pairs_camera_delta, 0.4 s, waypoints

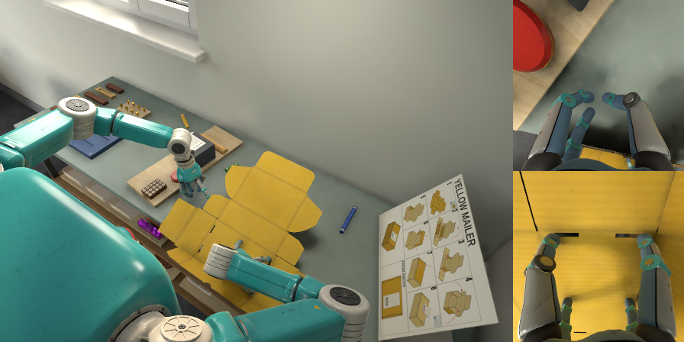R -33 282 940, 23 32 92, -94 31 13, 126, tips 0 -73 123, 74 0 123, 0 72 123, -72 0 124. L -220 74 1125, 9 77 63, 68 -51 52, 20, tips 0 17 123, 17 0 124, 0 -17 123, -98 0 107. Base. Camera 1699, 3 -69 -72

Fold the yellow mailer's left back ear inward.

R: position x=+4 y=+4 z=+11 rotation rx=-7.9 ry=-2.8 rz=+3.2 grip=-9 thumb thumb_x=+0 thumb_y=+1 thumb_z=+0 index index_x=-5 index_y=+0 index_z=+2 middle middle_x=+0 middle_y=-3 middle_z=+1 ring ring_x=+0 ring_y=+0 ring_z=-1 | L: position x=+2 y=-4 z=-17 rotation rx=+1.2 ry=-1.2 rz=+0.4 thumb thumb_x=+0 thumb_y=+0 thumb_z=+0 index index_x=+0 index_y=+0 index_z=+0 middle middle_x=+0 middle_y=+0 middle_z=+0 ring ring_x=+0 ring_y=+0 ring_z=+0 | base forward=+0 left=+0 turn_left=+0.0
